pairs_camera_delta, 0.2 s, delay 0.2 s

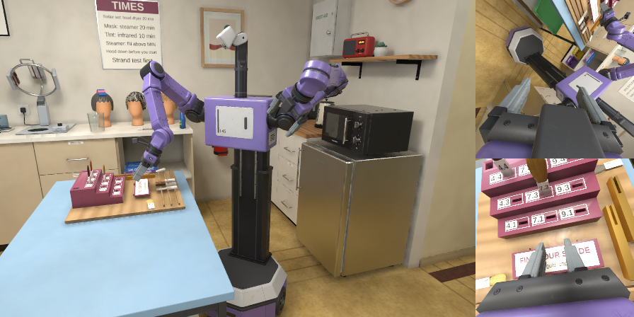R -443 79 1328, -56 83 4, -29 -24 93, 37. L 146 -126 1022, -37 53 77, -57 -78 26, 94. Base. Camera 516, 1 -96 -27

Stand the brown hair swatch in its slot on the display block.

R: position x=+91 y=-7 z=+21 rotation rx=+11.7 ry=+6.9 rz=-30.7 | L: position x=+0 y=+0 z=+0 | base forward=+0 left=+0 turn_left=+0.0
